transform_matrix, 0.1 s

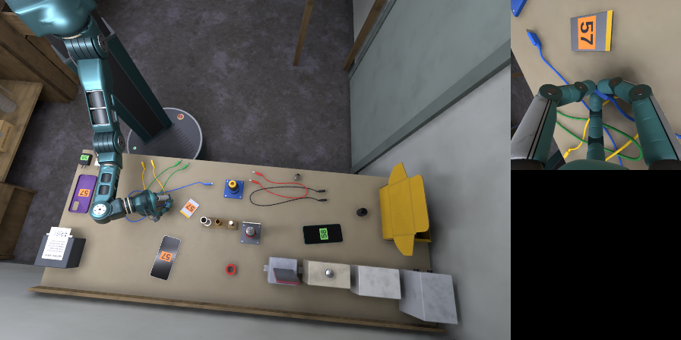R 595 -140 37, 17 50 -85, -26 -81 -53, 6, tips 0 -10 151, 10 6 151, -11 6 151. Base. Camera 957 4 1072, -22 20 -95, 64 77 1
matrix: 0.950 -0.262 0.172 0.595 -0.313 -0.806 0.503 -0.140 0.007 -0.531 -0.847 0.037; gripper: 0.006; thumb: 0.000 -0.010 0.151; index: 0.010 0.006 0.151; middle: -0.011 0.006 0.151
base: 0.000 0.000 0.000

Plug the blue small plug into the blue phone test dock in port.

matrix: 0.925 -0.320 0.204 0.596 -0.380 -0.784 0.492 -0.137 0.003 -0.533 -0.846 0.037; gripper: 0.000; thumb: 0.000 -0.008 0.150; index: 0.003 0.004 0.148; middle: -0.003 0.003 0.147
